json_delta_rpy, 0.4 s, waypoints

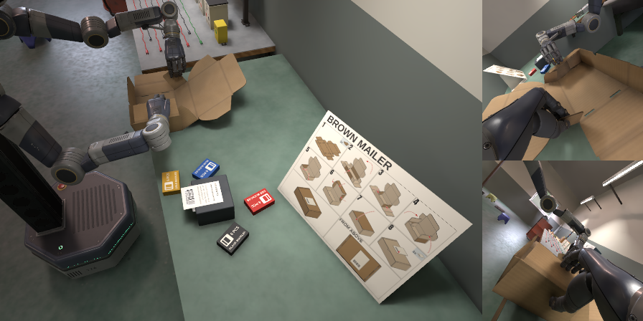R 516 -142 80, 16 58 -80, 5 80 59, 63, tips 14 8 125, 21 86 125, 4 86 125, -12 86 122, -27 88 109. L 613 98 75, -7 -12 -99, 15 98 -13, 0, tips 15 -39 125, 23 -51 126, 4 -54 125, -13 -54 122, -28 -49 109. Base. Camera 517 -1041 838, 21 61 -77, 94 -33 0

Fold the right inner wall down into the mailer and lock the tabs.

{"right": {"position": {"x": -0.4, "y": 0.1, "z": -0.7}, "rotation": {"roll": -0.2, "pitch": 0.0, "yaw": 0.0}, "grip": 0.63, "thumb": {"thumb_x": 0.0, "thumb_y": -0.1, "thumb_z": 0.0}, "index": {"index_x": 0.4, "index_y": -3.3, "index_z": 0.1}, "middle": {"middle_x": 0.0, "middle_y": -0.6, "middle_z": 0.3}, "ring": {"ring_x": 0.0, "ring_y": 0.2, "ring_z": 0.0}, "little": {"little_x": 0.4, "little_y": 0.3, "little_z": 0.0}}, "left": {"position": {"x": -18.1, "y": -6.0, "z": 0.9}, "rotation": {"roll": 1.7, "pitch": -12.4, "yaw": 2.3}, "thumb": {"thumb_x": 2.8, "thumb_y": -24.6, "thumb_z": -10.2}, "index": {"index_x": -2.5, "index_y": 14.2, "index_z": -5.1}, "middle": {"middle_x": 0.3, "middle_y": 4.8, "middle_z": -2.6}, "ring": {"ring_x": 1.0, "ring_y": 4.1, "ring_z": -1.0}, "little": {"little_x": 0.2, "little_y": 0.2, "little_z": 0.0}}, "base": {"forward": 0.3, "left": -0.2, "turn_left": 0.0}}
